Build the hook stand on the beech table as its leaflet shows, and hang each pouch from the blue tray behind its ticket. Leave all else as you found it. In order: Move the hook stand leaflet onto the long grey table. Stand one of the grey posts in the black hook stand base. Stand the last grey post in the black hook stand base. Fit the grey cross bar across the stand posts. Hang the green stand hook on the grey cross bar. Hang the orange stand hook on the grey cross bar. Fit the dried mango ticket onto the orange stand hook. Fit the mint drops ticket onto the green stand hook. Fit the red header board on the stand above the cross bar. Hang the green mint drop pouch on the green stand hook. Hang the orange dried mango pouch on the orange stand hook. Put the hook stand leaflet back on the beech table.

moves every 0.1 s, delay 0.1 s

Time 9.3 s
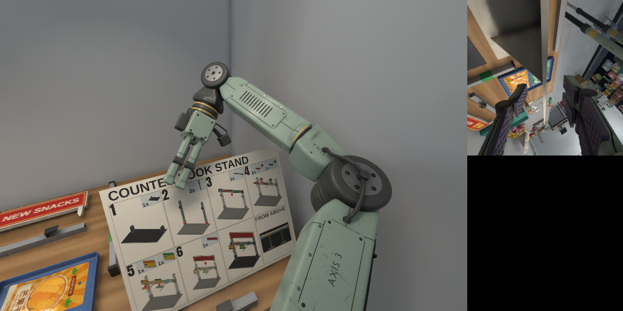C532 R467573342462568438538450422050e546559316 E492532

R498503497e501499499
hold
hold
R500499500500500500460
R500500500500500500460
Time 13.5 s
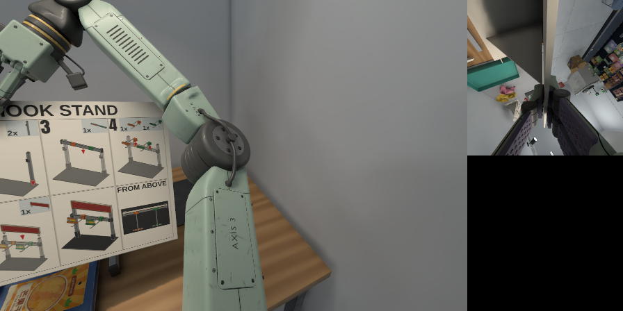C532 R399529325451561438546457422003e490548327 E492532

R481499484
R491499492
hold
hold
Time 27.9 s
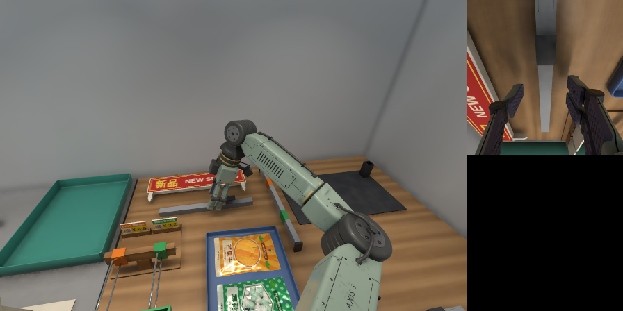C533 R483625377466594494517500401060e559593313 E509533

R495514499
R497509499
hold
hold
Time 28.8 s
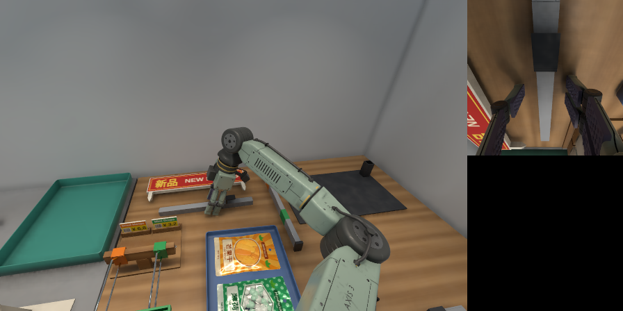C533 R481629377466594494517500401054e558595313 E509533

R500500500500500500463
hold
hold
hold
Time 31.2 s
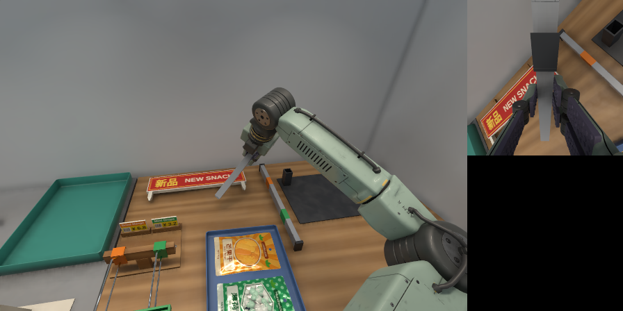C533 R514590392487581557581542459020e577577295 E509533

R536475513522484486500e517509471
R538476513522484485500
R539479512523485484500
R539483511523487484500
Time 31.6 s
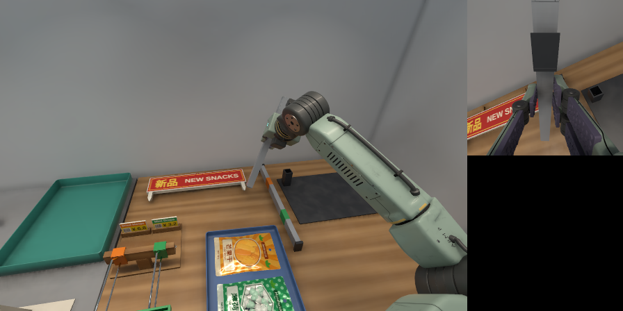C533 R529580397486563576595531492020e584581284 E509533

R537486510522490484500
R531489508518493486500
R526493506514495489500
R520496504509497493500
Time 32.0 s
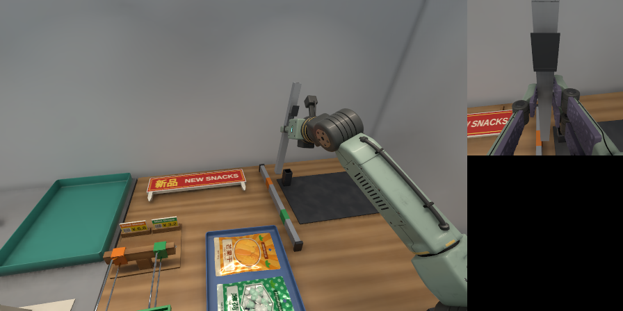C533 R544574402485541590599508513020e587591274 E509533

R512498502504498496500
hold
hold
hold
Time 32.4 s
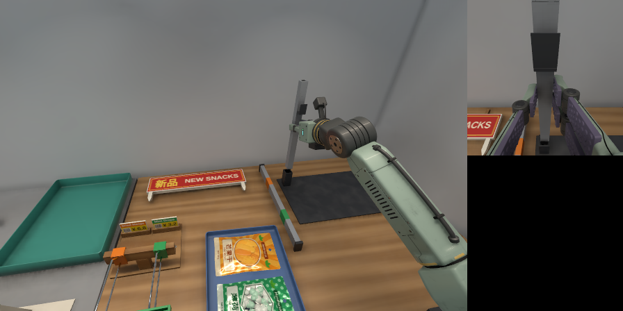C533 R550573403484535592599500517020e588593271 E509533

R498505499
R498510498501500500500
R499512498
R500510498
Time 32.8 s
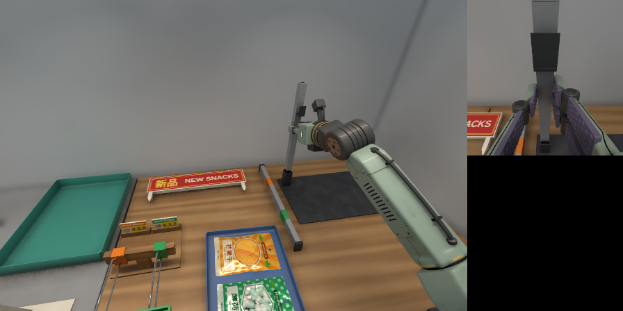C533 R549575402485535592599500516020e588595271 E509533

hold
hold
R500500500
hold
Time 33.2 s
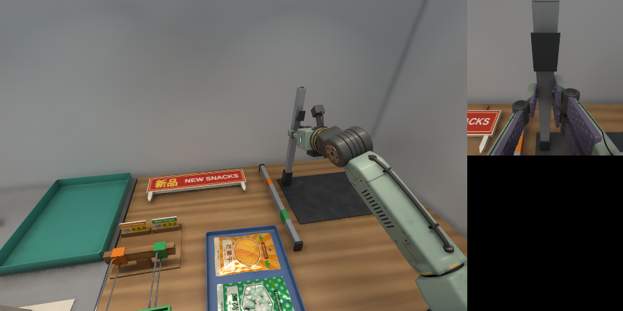C533 R549578402485535593599500516020e588597270 E509533

R500501500
R500508500
R500517500
R500524500500499501500
R500525500
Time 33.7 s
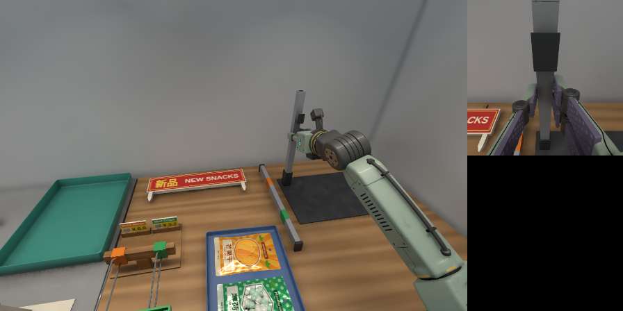C533 R549581402485535593599500516020e587600269 E509533

R499522500e499509495
R499515500e499506497
R499511500
R500508500
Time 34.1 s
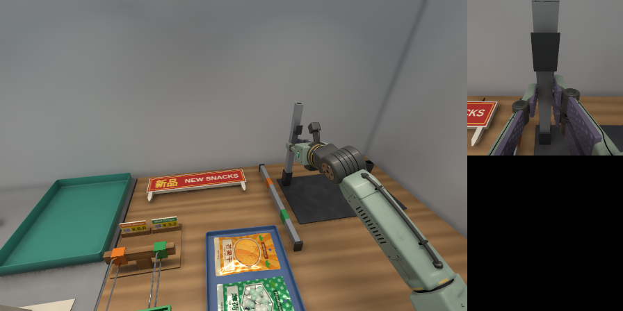C533 R549590402484535592599500517020e587604267 E509533

hold
hold
R499504501
hold
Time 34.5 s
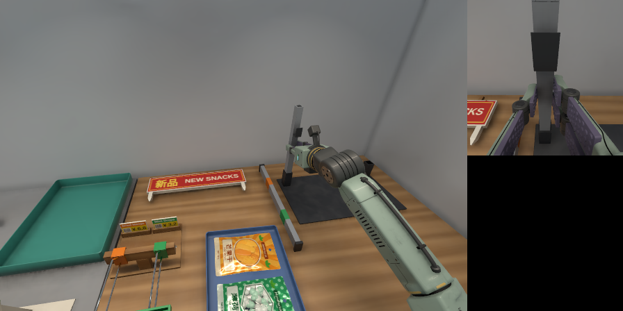C533 R549591402484534593599500517020e587606267 E509533

R500500500500500500500
hold
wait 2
R500500500500500500516
hold
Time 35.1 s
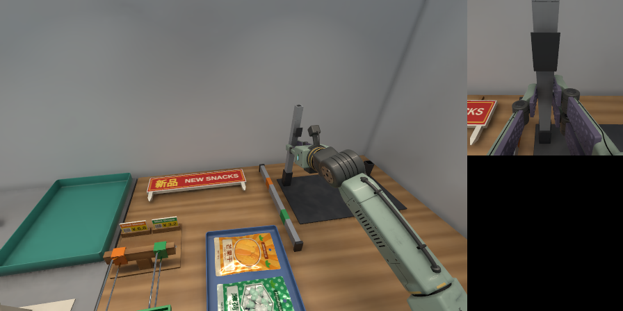C533 R549591402484534593599500517020e587606266 E509533

hold
hold
hold
hold
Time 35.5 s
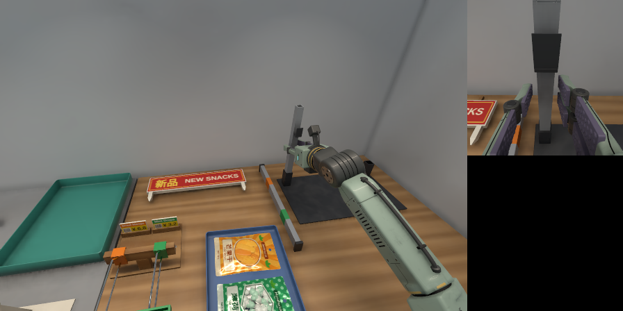C533 R549591402484534593599500517036e587606266 E509533

hold
R501498490499500500524
R503496479
R506492467498500501500
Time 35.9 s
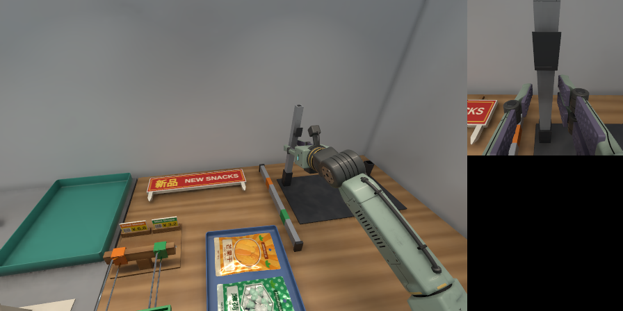C533 R549591400484535592599500517036e587606265 E509533

R509491460496501502500
R512496458489504506500
R514504458482507510500
R516510460478509512500
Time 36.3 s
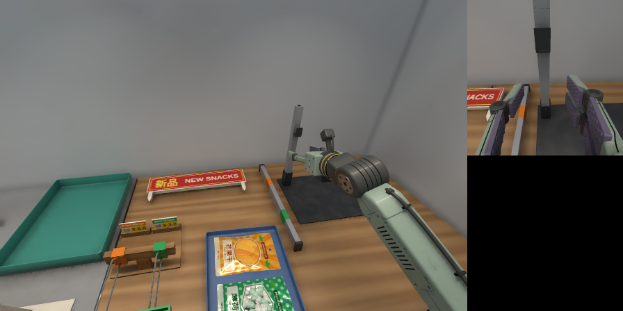C533 R553588385485540590599505514060e590604253 E509533

R518513460476512513500
R520513459476514513500e505472483
R521513457477516512500e504473481
R523513455478517511500e503478477
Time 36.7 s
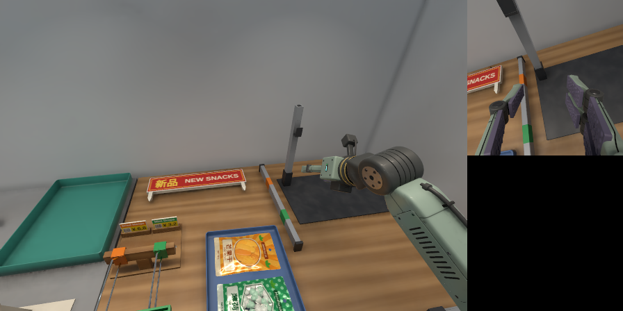C533 R560593368489564576597524494060e592595245 E509533

R523513453479518512500e501482476
R524512452480518512500
R523511453481518512500
R524512452481519513500
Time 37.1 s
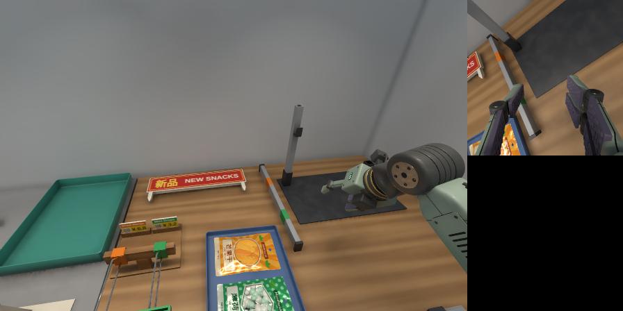C533 R569598350493582557587533463060e592588236 E509533

R523512452482519513500e497490475
R523512452482519513500e496490475
R522511453482518513500e496489478
R522510455481518512500
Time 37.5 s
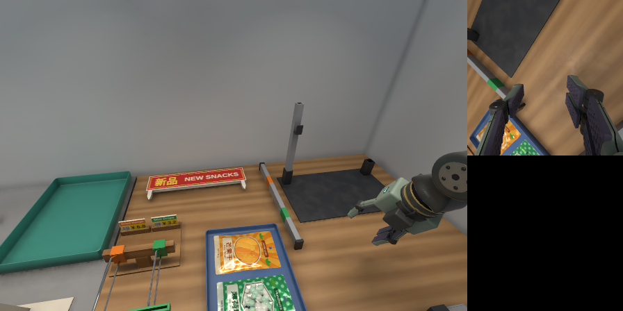C533 R579602330490592537566534433060e591583225 E509533

R521513455480518512500e495483482
R520511457479519512500e494469482
R519511459479519512500e493461485
R517511463481517510500e493463491
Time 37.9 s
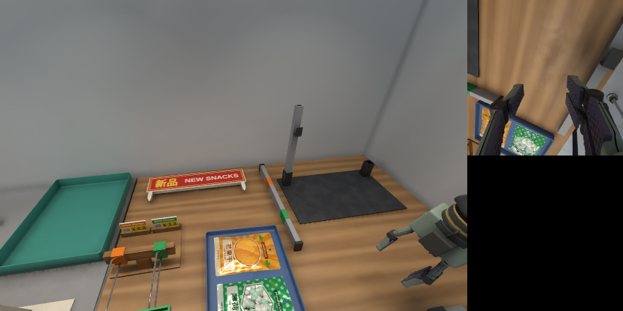C533 R588608311480597515540522411060e589577217 E509533

R515509469483514509500e494468496
R512508474487511507500e496480498
R508506482491507505500e498493498
R504505491e500499501
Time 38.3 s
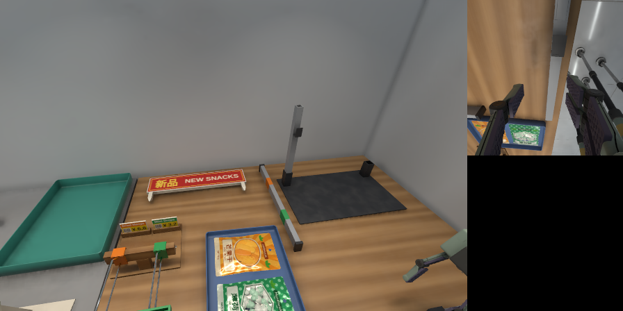C533 R594612298468595498518504402060e586565214 E509533

hold
hold
R500499500500500500500
R500501499
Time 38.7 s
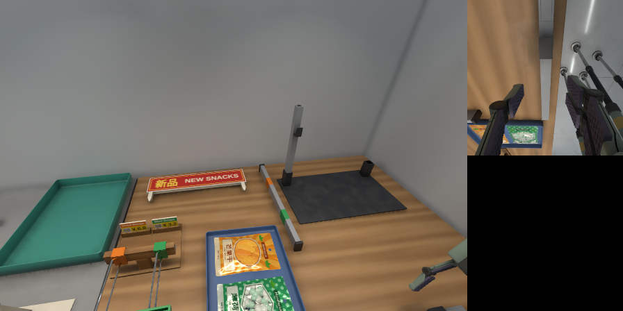C533 R595613295466594495516500401060e586565214 E509533

R497508499
R494516499
R492522499
R492524498e500510496
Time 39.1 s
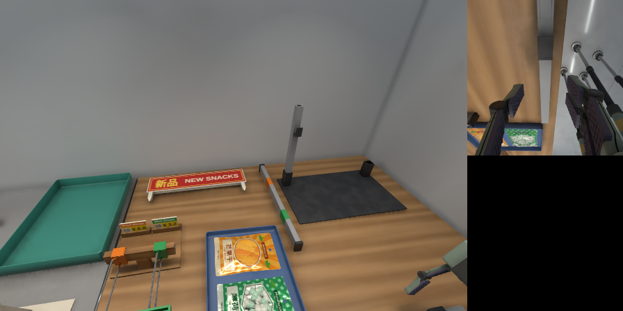C533 R594617295466594495516500401060e586567213 E509533

R492522498e499508494
R493519499e500509497
R494517499e500507498
R495515499e500505499
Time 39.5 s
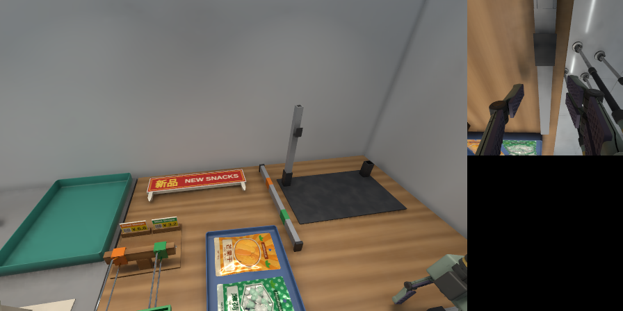C533 R590626295466594495516500401060e586571211 E509533

R497508499e500504499
hold
R500500500
hold
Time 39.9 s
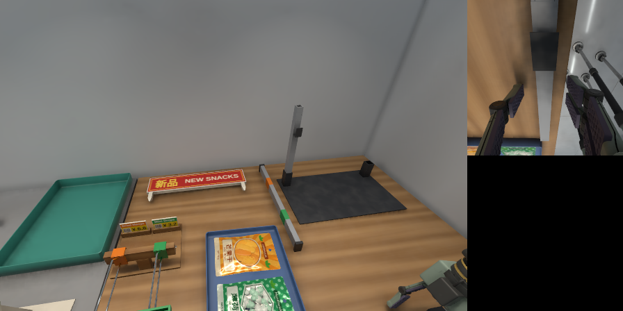C533 R589629294466594495516500401060e586573210 E509533

R500500500500500500460
R500500500500500500460
R500500500500500500460
R500500500500500500460
R500500500500500500461
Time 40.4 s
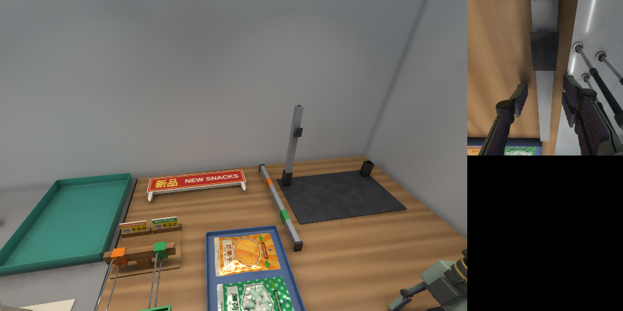C533 R589629294466594495516500401045e586573210 E509533

hold
hold
hold
hold
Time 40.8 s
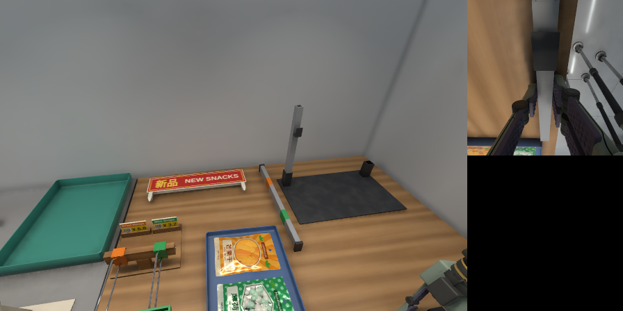C533 R589629294466594495516500401020e586573210 E509533

hold
hold
hold
R500489500
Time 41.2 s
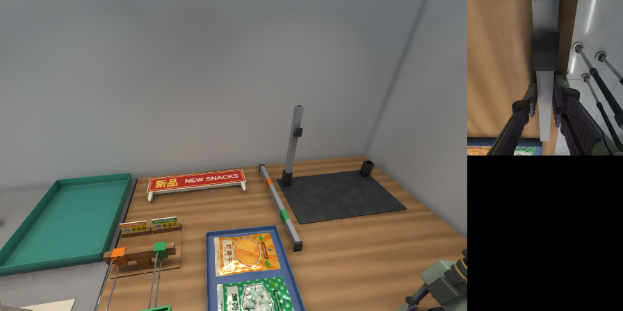C533 R589629294466594495516500401020e586573210 E509533

R500478499
R501472495498497502500e499484503
R502472489496494505500e498476505
R501471482494487509500e497468509
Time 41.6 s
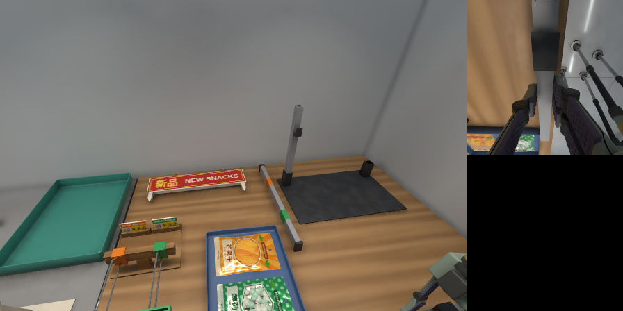C533 R590619292464593491520498402020e586566211 E509533

R499468478496482512500e496466510
R495460480502479514500e495476503
R492454486510481514500e495492493
R488449494517484512500e494500486
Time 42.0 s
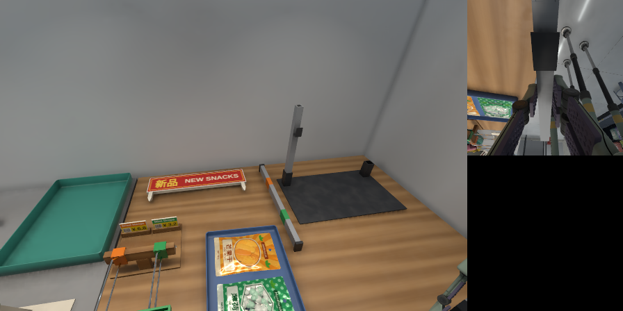C533 R588604284452586482545507411020e584557212 E509533

R486448503522489509500e494502484
R484450514525492505500e495502487
R482451522526493502500e497502492
R482456530525493499500e500502499
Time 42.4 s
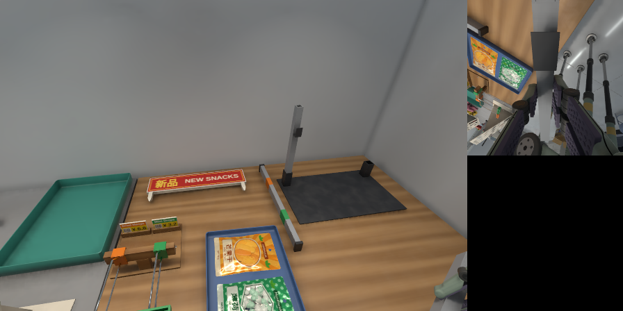C533 R583585287447585501554535424020e582557207 E509533

R482459537526494497500
R483465542525495495500
R484468546526495493500
R485473549525495491500e509509516
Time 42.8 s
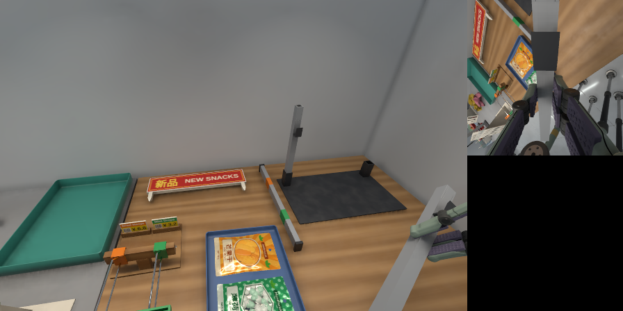C533 R575569303451583527563555446020e583559208 E509533

R486477551524496490500e508507516
R487482553524497489500e508507517
R488485555524497489500e508508518
R489489556524497488500e508509519
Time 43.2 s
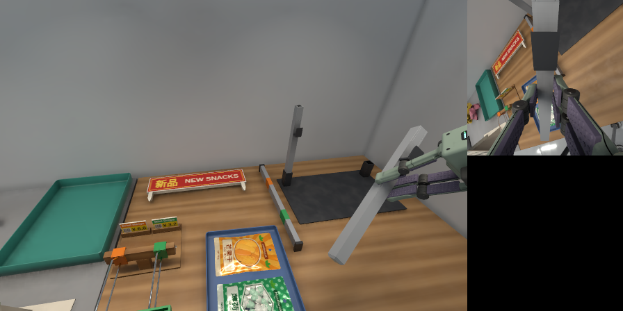C533 R569560324461576552575559470020e586561216 E509533

R490492557523498487500e508510521
R491496557523498486500e507510521
R492498558522498485500e507510523
R493501554520498486500e506509524
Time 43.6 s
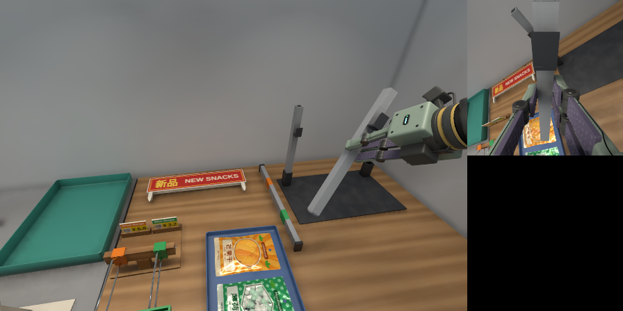C533 R565557348471562573586550492020e589564225 E509533

R494503548516498488500e505508524
R496504536512498491500e503505519
R497503526508499493500e502503515
R499502513504500496500
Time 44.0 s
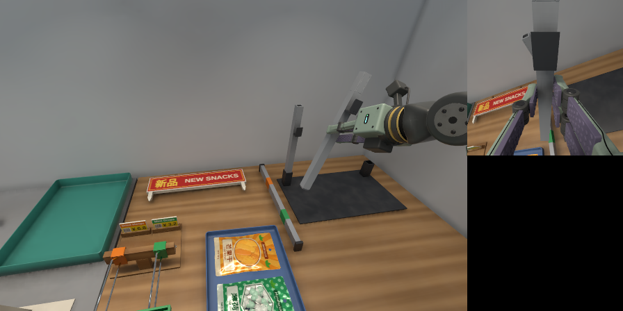C533 R562558366477550584593536504020e591567234 E509533

R500502505502500498500
hold
hold
hold
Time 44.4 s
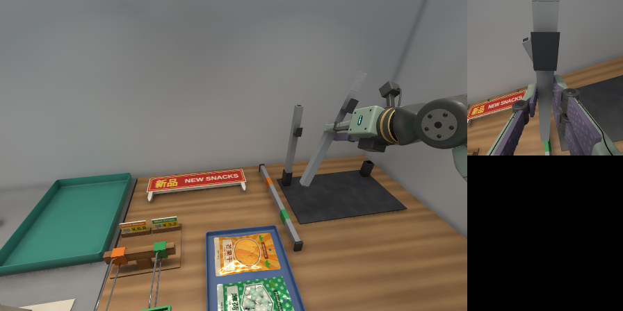C533 R562558368479548585594533505020e592568236 E509533

B501497500
B503492500
B505486500
R501500500 B506480499
B508475499
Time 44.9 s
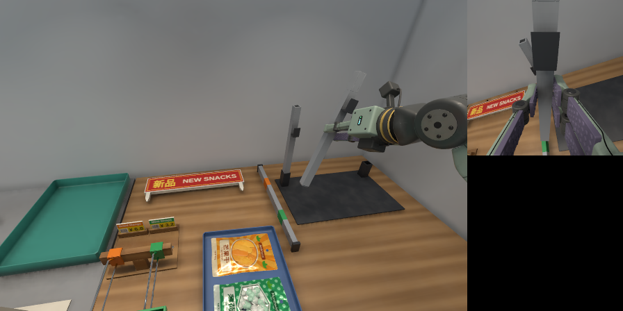C533 R562558368479548585594533505020e592568236 E509533

B510470499
B511466500
B513462500
B513460499
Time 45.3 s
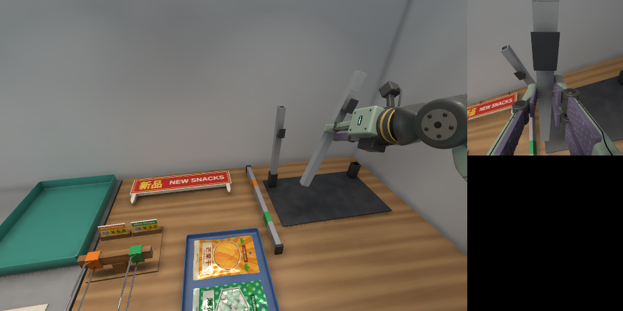C533 R562558368479548585594533505020e592568236 E509533

B514458499
B514457499
B515456499
B515456499
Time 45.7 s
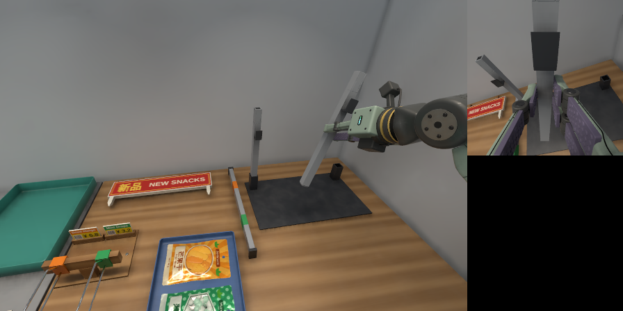C533 R562558368479548585594533505020e592568236 E509533

B514457499
B513459499
B513461499
B511466499
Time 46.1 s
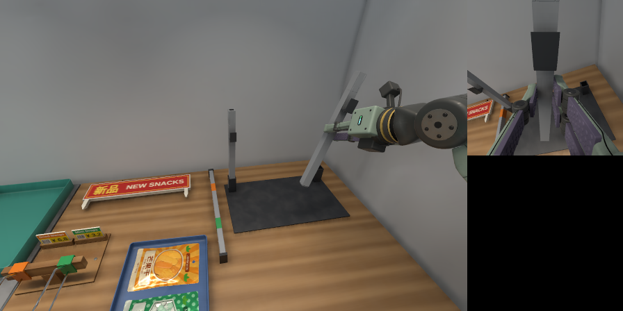C533 R562558368479548585594533505020e592568236 E509533

B510470500
B508475500
B507479500
B505485499
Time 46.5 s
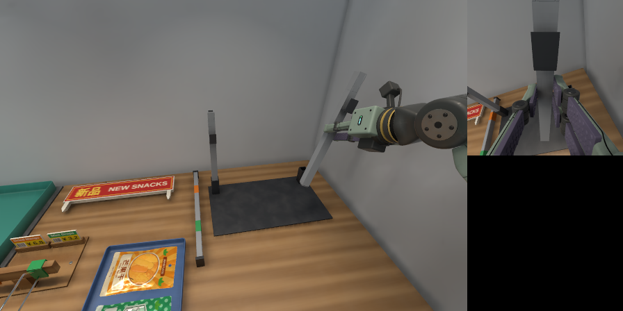C533 R562558368479548585594533505020e593568236 E509533

B503491500
hold
hold
hold
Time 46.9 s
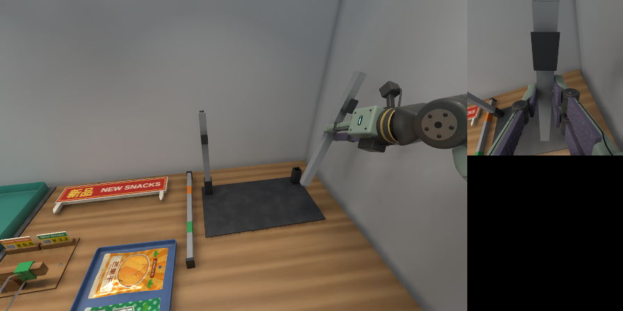C533 R562558368479548585594533505020e592568236 E509533

hold
hold
R499501509502499497500
R497503520505498494500
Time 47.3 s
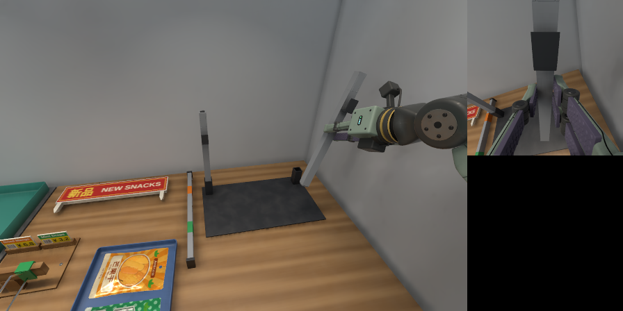C533 R562558368479548585594533505020e592568236 E509533

R496507533507497491500e501502524
R496510542509497489500e501504528
R496513548509496488500e500506535
R495517551509496487500e499509537
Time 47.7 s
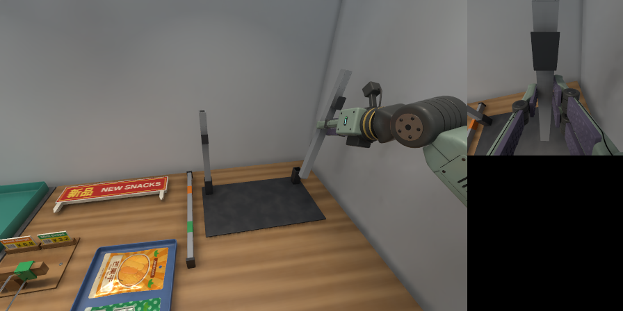C533 R561561380481543588597521511020e592569245 E509533

R496520548508497488500e497509537
R497520540507498491500e497510528
R499517528506499494500
R500514517504499497500
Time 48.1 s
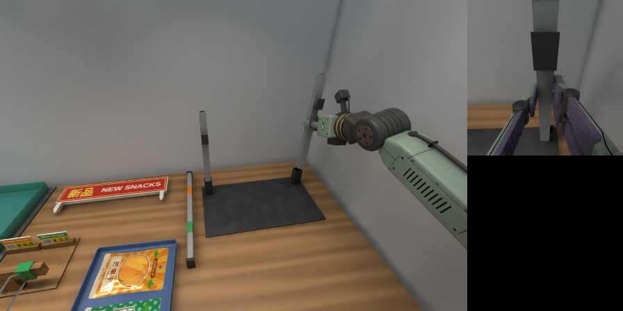C533 R559570401483536592598503518020e591574261 E509533

R500509507
R500503502
hold
hold
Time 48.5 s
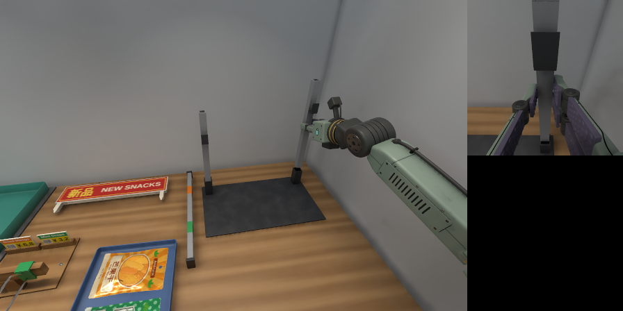C533 R559573404483534592598501518020e591576263 E509533

R501505500500500499500
R501510500499500499500
R500511500
R500509500
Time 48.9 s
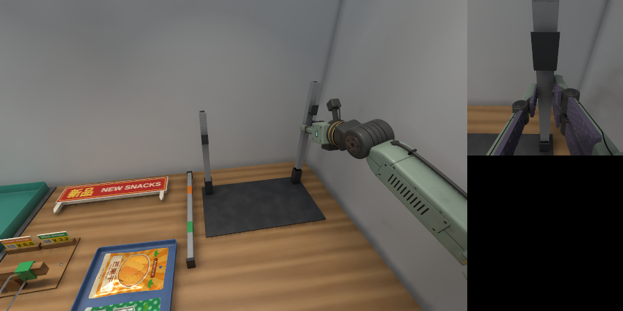C533 R559575404483535592598500518020e591577263 E509533

R500505500
R500502500
hold
hold
hold
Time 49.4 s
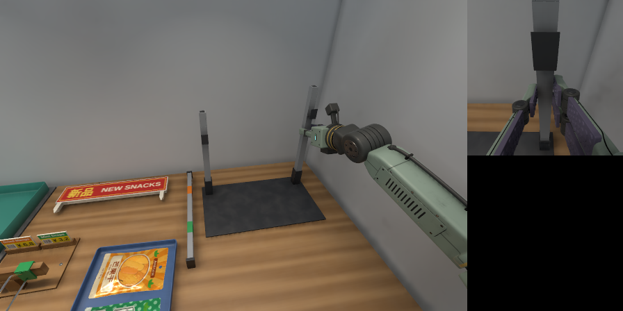C533 R559577404483535592598500518020e591578263 E509533

R500508500
R500517500
R500525500e501511497
R500525499
R500521499
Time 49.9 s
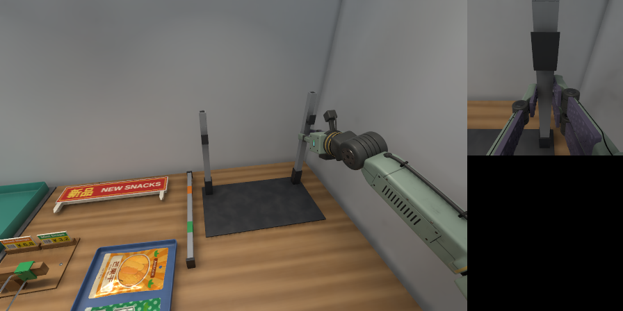C533 R559585405483535592598500518020e591582262 E509533

R500517500
R500511500
R500507500
R500503500
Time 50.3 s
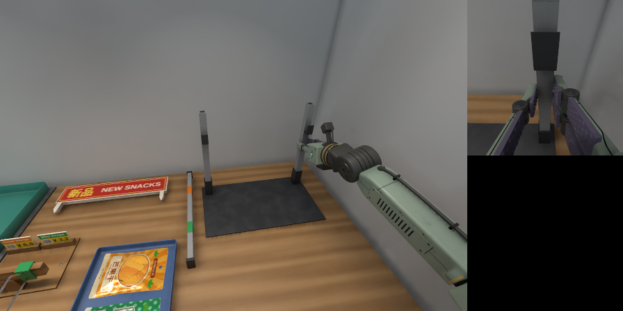C533 R559591404483535592598500518020e591585262 E509533

R500503500
hold
hold
R500500500500500500500
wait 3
